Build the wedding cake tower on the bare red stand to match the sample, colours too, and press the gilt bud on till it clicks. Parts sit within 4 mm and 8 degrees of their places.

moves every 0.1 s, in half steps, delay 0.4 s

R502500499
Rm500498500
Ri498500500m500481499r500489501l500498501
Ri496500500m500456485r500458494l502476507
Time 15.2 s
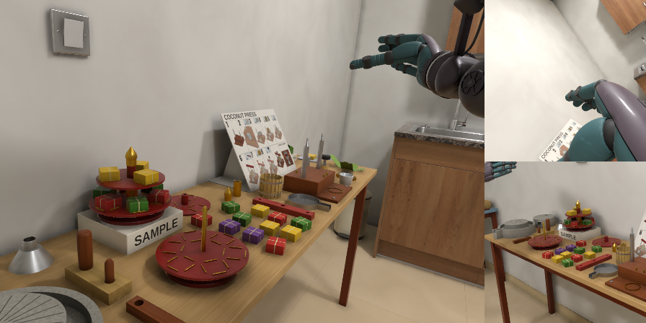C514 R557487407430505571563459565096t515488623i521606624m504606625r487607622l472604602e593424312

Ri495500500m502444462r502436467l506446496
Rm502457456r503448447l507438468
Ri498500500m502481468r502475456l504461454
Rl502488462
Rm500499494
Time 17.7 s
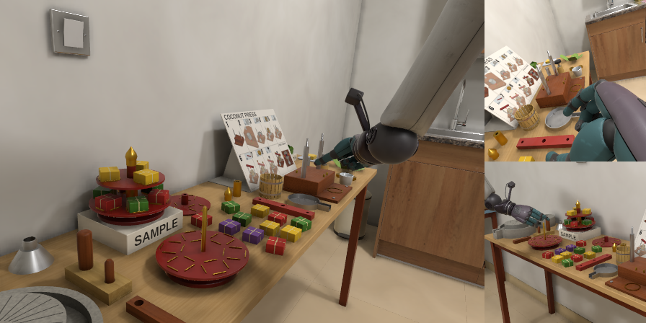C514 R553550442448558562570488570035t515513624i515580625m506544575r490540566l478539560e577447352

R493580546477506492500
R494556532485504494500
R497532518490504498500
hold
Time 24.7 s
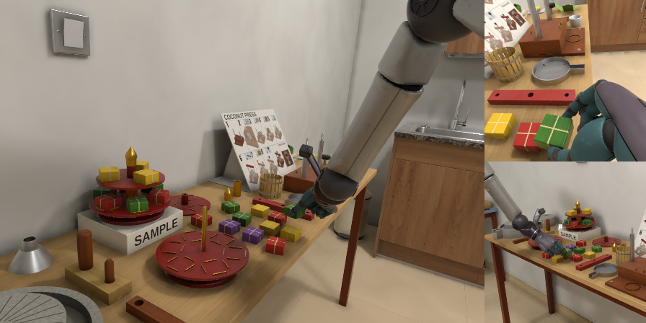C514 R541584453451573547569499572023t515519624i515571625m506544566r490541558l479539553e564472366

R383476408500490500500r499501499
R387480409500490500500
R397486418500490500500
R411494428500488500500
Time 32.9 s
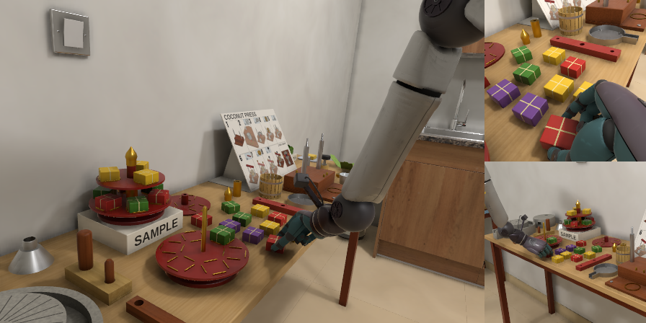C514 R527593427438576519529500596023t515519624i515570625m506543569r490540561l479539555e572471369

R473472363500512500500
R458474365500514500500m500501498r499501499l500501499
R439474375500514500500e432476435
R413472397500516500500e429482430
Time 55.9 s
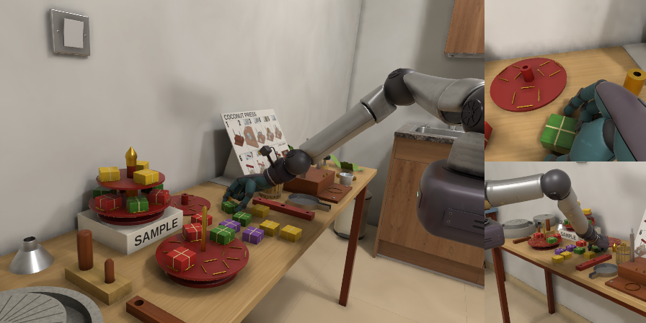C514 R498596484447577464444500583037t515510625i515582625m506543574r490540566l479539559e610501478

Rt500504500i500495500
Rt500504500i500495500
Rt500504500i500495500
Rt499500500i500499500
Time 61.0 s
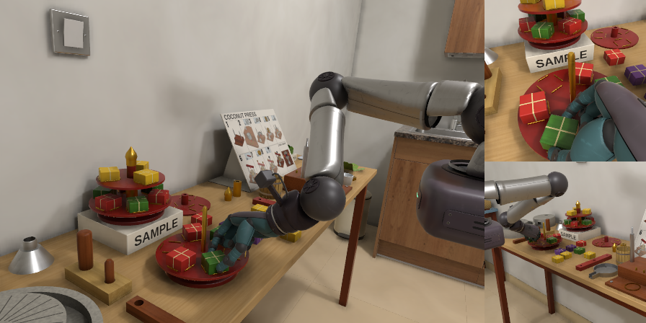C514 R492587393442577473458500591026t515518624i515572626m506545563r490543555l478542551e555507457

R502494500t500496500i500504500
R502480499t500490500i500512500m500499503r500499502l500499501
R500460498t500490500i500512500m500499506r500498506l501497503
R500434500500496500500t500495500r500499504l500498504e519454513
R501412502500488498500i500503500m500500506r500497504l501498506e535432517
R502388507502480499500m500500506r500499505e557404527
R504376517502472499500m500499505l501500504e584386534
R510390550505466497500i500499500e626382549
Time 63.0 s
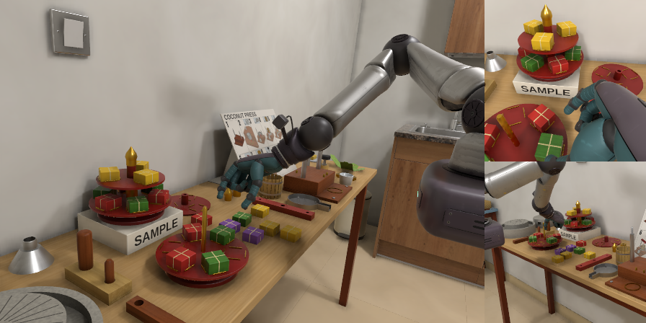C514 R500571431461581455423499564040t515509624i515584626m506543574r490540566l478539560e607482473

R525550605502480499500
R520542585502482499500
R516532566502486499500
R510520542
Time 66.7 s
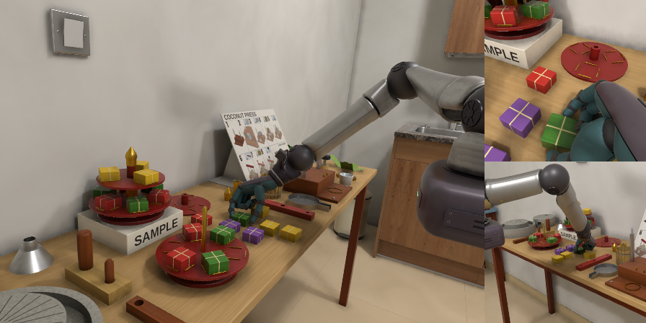C514 R506596464475583450410500544030t515515624i515577626m506543574r490540566l478539560e611496477

Rt501506499i501493498m500500498r500500499l501500499
Rt501511498i502489497m500500497r500500497l501500497
R500488498t501512498m500500497
R500470498t501512498i501489498m500500497r500500497
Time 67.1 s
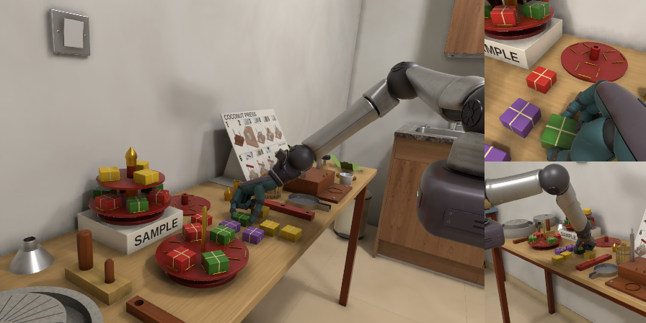C514 R506596464475583450410500544025t515518624i515572626m506543574r490540566l478539560e611496477

R499442496500496500500m500500497r500500497l501500497
R499418496500492500500m500500497
R485406478500484500500m500500497r500500497
R463406449500478500500m500500497r500500497l500500498
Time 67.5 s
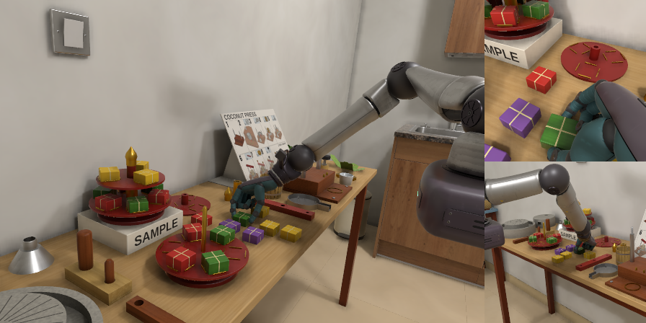C514 R506595464475583450410500544024t515519624i516571625m507543572r490540563l479539557e611495477

R441422417500476500500
R424444394500478500500m500500497r500501498l500501498
R417466380500480500500
R412480374500482500500
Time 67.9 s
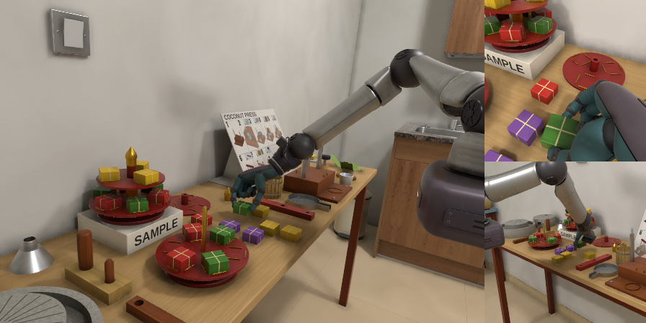C514 R506586463477583449409500541024t515519624i515571625m507544568r490540560l479539555e611487475

R411490372500484500500m500501498r499501499l500501499
R411494372500484502500
R411498372500486502500
R413502373500486502500r500501499l500501499
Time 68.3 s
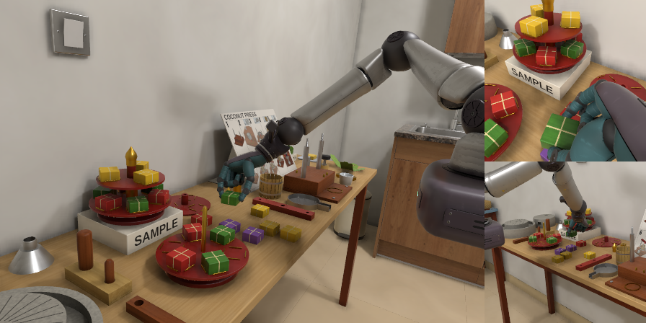C514 R494575447484583446404500529024t515519624i515571625m507544565r491540558l479540552e596478470

R417506380500484500500
R425512390500482500500
R441522417500482500500t500511498r500502499
R462532447500486500500
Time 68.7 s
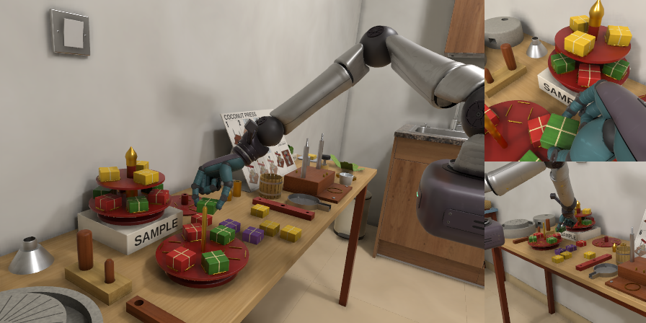C514 R480575427488583445402500521024t515519624i515571625m507545563r490541557l479541552e579478465

R482532473500490500500e464532489
R494522490e483520496
R501512496e492514500
Re496506499
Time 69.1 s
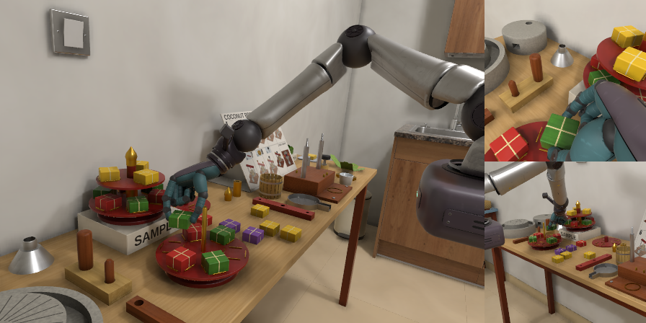C514 R470576413493583444401500512024t515519624i515571625m507545563r490542556l478542551e567480459

hold
hold
hold
hold
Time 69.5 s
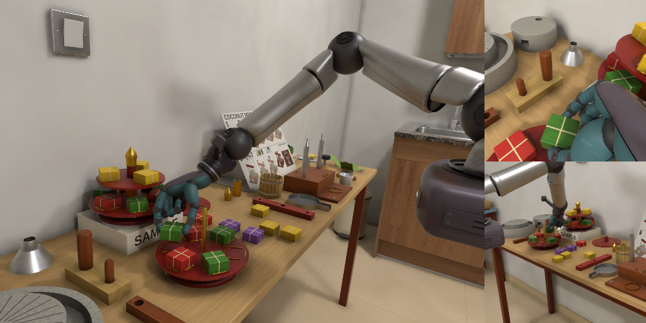C514 R467581409496583444400500508024t515519624i515571625m507545563r490543555l478542551e563483458

R502508500
R500518500
R500528500
R500530500
R502526500
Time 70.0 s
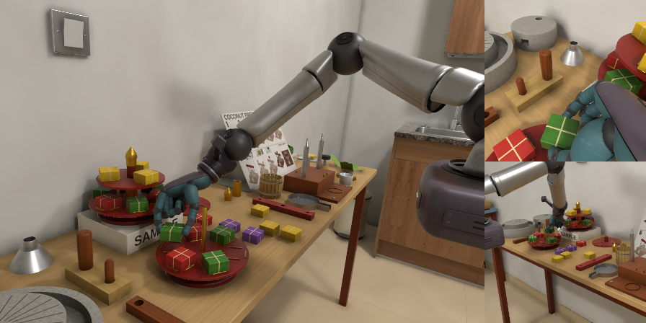C514 R468581409496583444400500508024t515519624i515571625m507545563r490543555l478542551e563484458

R502522499
hold
hold
hold
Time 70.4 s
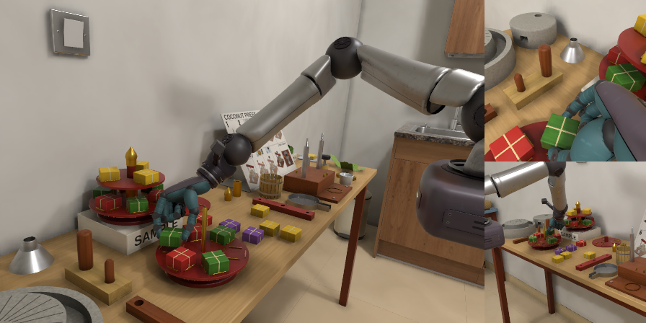C514 R467585409496583444400500508024t515519624i515571625m507545563r490543555l478542551e562487459

hold
hold
hold
R504500501
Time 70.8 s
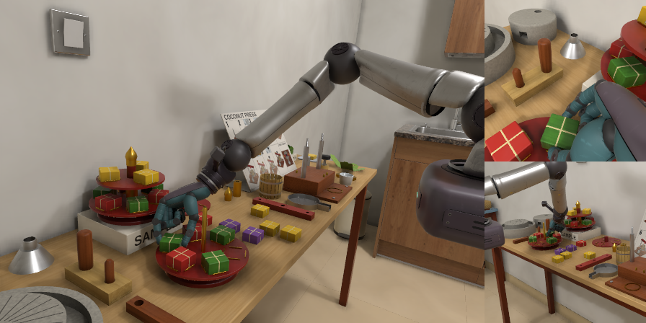C514 R467587409496583444400500508024t515519624i515571625m507545563r490543555l478542551e562489459

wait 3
R502498500t501508499i501491499
Rt500503500i500497500
R502496500t500499500i500501500
R502492500t500497500i500503500
R502478500t500495500i500505500
R502460499t500489500i500513500m500499505r500498504l500499504
R502432499498508501500t500492500i500510500m500498507l500499503
R506412501498518501500t500496500m500499509r500498507l501498506
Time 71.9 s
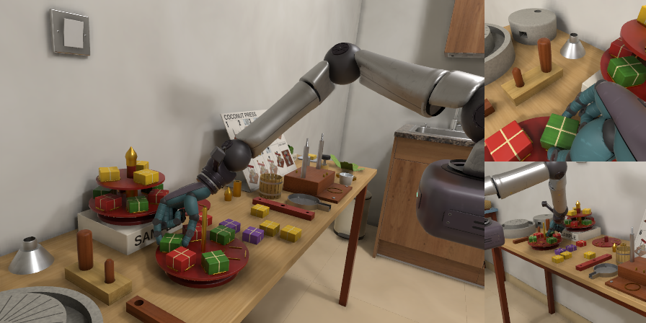C514 R467587409496583444400500508025t515518624i515572626m507545563r490543555l478542551e562489459

R510402511495532503500l500500503
R514408526493542502500m500501504r500500502l500500503
R521432555491548504500r500500502l500500502
R530460586491550504500r500500502
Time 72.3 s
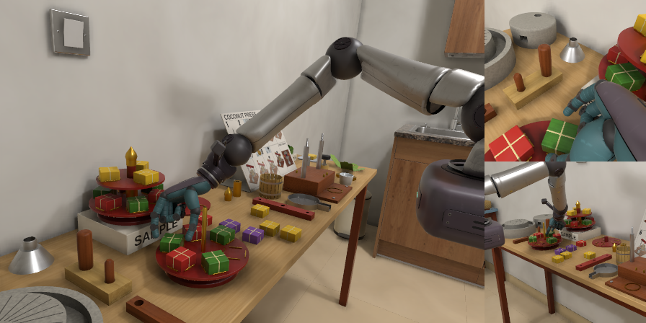C514 R467581409494583444400500510040t515509624i515584626m507543568r490541559l478541554e564482458

R536494610491546504500m500500501
R540520628493542504500r500500502l500500501
R540540634493538502500
R540552634493534502500r500499501
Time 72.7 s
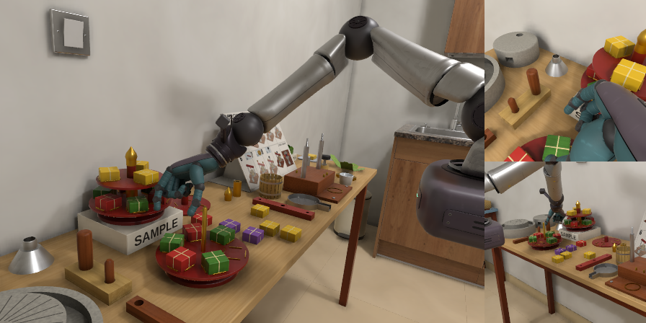C514 R468569412483581444404499528040t515509624i515585626m507544573r490541563l478540557e570474458

R540558634496524501500
R537560629498516501500l501499501
R533560620
R530560602
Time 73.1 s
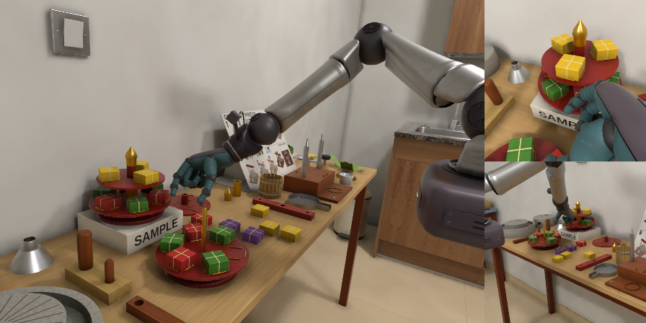C514 R474571433467578446414500552040t515509624i515585626m507544574r490541565l478540559e584480468

R522560574
R514556543
R507540520
hold
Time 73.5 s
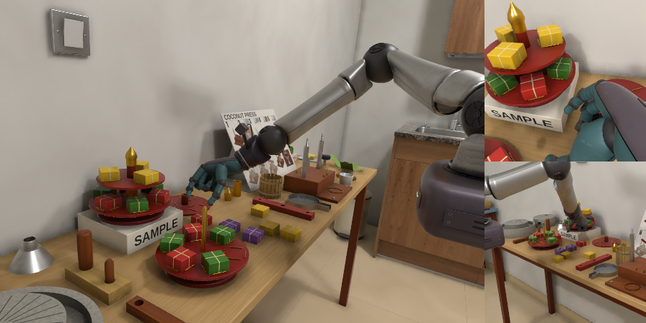C514 R478579451462576448419500559040t515509624i515585626m507544574r490540566l479539559e591488473

R502508500
hold
hold
hold
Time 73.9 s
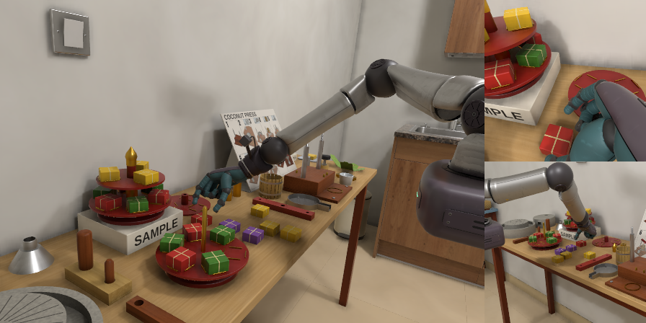C514 R481588461462576448419500559040t515509624i515585626m507544574r490540566l479539560e595498476

hold
hold
R500498498
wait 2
R499506496
R496514493
R493526488
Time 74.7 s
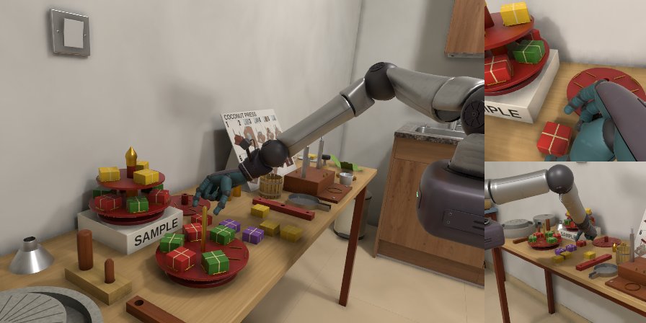C514 R481589461462577448419500559040t515509624i515585626m507544574r490540566l479539560e595498476

R491534487
R493534488
R495528488
R498518491
hold
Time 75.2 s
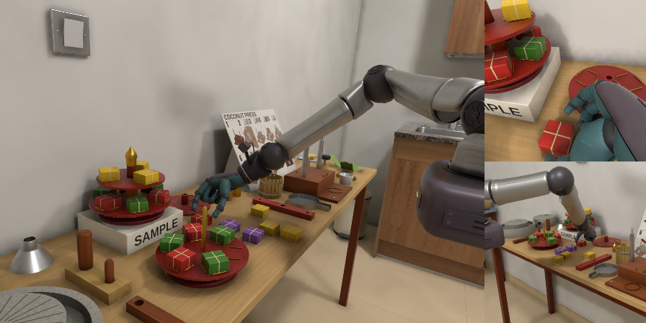C514 R480592459462577448419500559040t515509624i515585626m507544574r490540566l479539560e594501476

hold
hold
hold
Rt500505500i500496500
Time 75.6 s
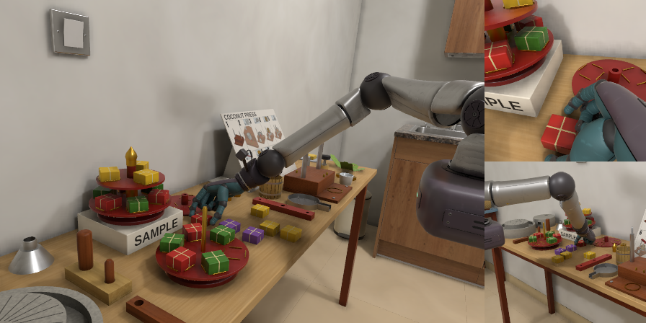C514 R479596458462576448419500559040t515509624i515585626m507544574r490540566l479539560e593505476

hold
hold
Rt500504500i500495500
Ri500495500
Rt500503500i500495500
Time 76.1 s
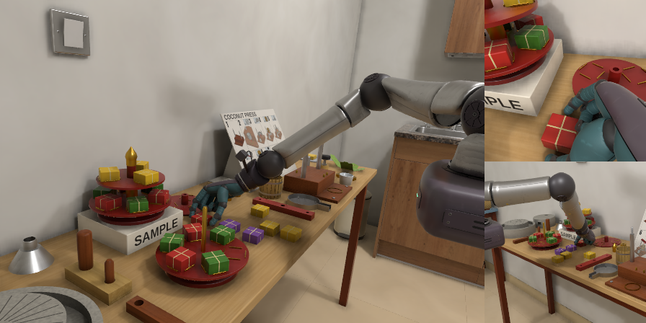C514 R479596458462577448419500559037t515511624i515583626m507544574r490540566l479539560e593505476

Rt500503500i500494500
Rt500504500i500494500
Rt500504500i500493500
Rt500499500i500498500
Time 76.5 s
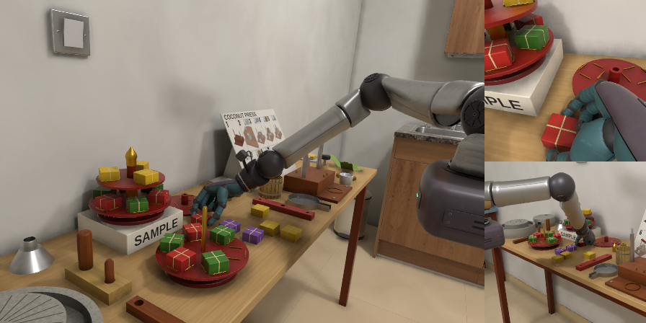C514 R479596458462577448420500559030t515516624i515577626m507544574r490540566l479539560e593505476

Rt500504500i500494499m500500499l500500499
Rt500509499i501491498m500500497r500500498l500500498
Rt501513498i502488497r500500497l501500497
Rm500500497
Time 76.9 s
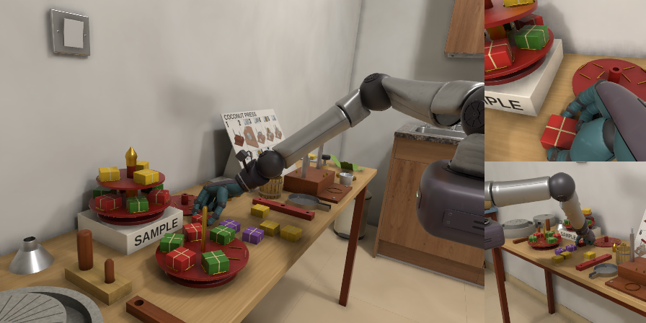C514 R479596458462577448420500559025t515518625i515572626m507544574r490540566l479539560e593505476

R500488500t501514497i501487497m500500497r500500497l501501497
R500470498m500500497r500500497
R500446498500506500500t501513498m500500497l500500498
R503426495500518500500t501512498m500500497r500500497l500500498
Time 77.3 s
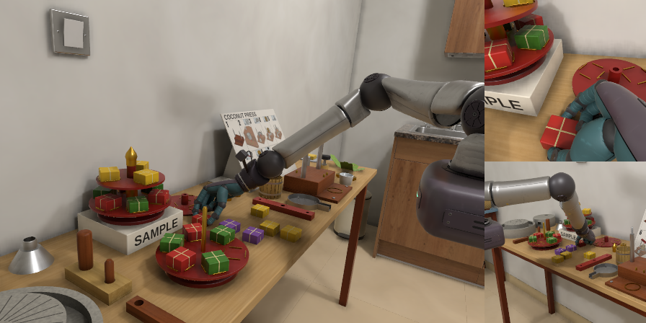C514 R479596458462577448419500559023t515519624i516570625m507544571r490540563l479539557e593505476

R507416487500530500500e513424491
R515416473500540500500m500500497r500501497l500501498e517432492
R525424451500546500500e515444491
R536434423500550500500e510464494
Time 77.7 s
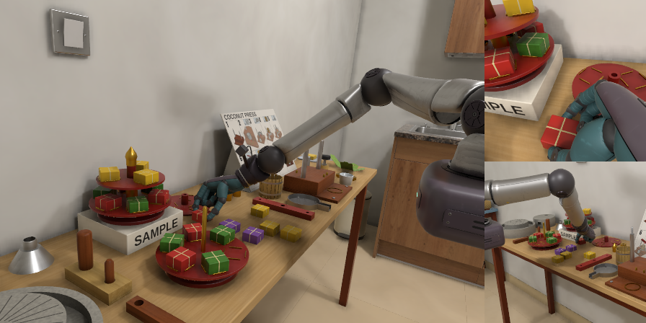C514 R479591458461577449420500560023t515519624i514570625m507544568r491540561l479540555e593502476

R547446396500550500500m500501498r499501499l500501499e495480495
R556456376500548500500
R561466365500546500500
R565474358500542500500r500501499l500501499
